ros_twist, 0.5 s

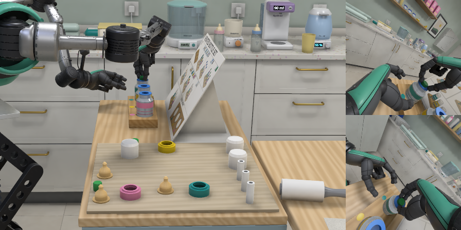R 563 -45 121, 2 1 -100, 17 99 1, 20, tips 14 29 124, 23 63 125, 6 65 125, -10 43 56, -22 42 51. L 503 -5 89, 80 -48 -36, -51 -86 -1, 66, tips 15 -6 124, 24 -87 126, 6 -87 125, -10 -40 66, -22 -39 60. Base. Camera -542 -1703 642, 57 76 -32, 80 -59 2

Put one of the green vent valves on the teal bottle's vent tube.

right_twist: {linear: {x: -0.037, y: -0.047, z: 0.062}, angular: {x: 0.00, y: 0.00, z: 0.06}}
right_gripper: {position: 0.048}
right_thumb: {thumb_x: 0.002, thumb_y: -0.024, thumb_z: 0.000}
right_index: {index_x: 0.000, index_y: 0.024, index_z: 0.000}
right_middle: {middle_x: 0.000, middle_y: 0.024, middle_z: 0.000}
right_ring: {ring_x: 0.000, ring_y: -0.005, ring_z: 0.013}
right_little: {little_x: 0.001, little_y: -0.004, little_z: 0.010}
left_twist: {linear: {x: 0.000, y: 0.000, z: 0.000}, angular: {x: 0.00, y: 0.00, z: 0.00}}
left_gripper: {position: 0.066}
left_thumb: {thumb_x: 0.000, thumb_y: 0.000, thumb_z: 0.000}
left_index: {index_x: 0.000, index_y: 0.000, index_z: 0.000}
left_middle: {middle_x: 0.000, middle_y: 0.000, middle_z: 0.000}
left_ring: {ring_x: 0.000, ring_y: 0.000, ring_z: 0.000}
left_little: {little_x: 0.000, little_y: 0.000, little_z: 0.000}
cmd_vel: {linear: {x: 0.000, y: 0.000}, angular: {z: 0.000}}
